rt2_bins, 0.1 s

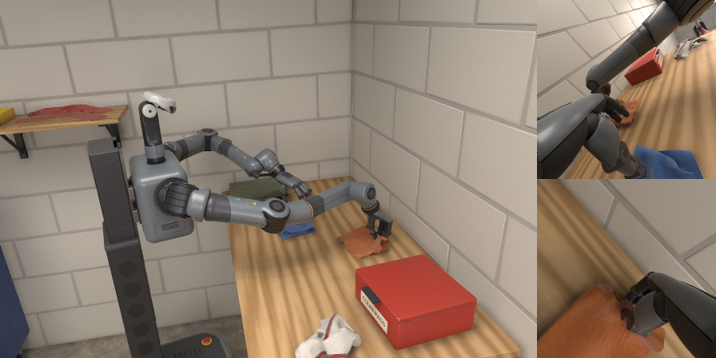R 774 -272 27, -17 0 -99, 99 1 -17, 0, tips 19 49 118, 25 62 125, 6 58 125, -13 52 121. L 545 -62 132, 12 -23 -97, -48 84 -26, 80, tips 17 2 124, 28 -95 125, 6 -96 125, -17 -95 121. Base. Camera -79 -1425 844, 33 87 -37, 92 -38 -6

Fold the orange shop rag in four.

0 128 128 128 128 128 128 255 128 128 128 128 128 128 128 128 128 128 128 128 128 128 128 128 128 128 43 128 128 128 128 128 128 128 128 128 128 128 128 128 128 128
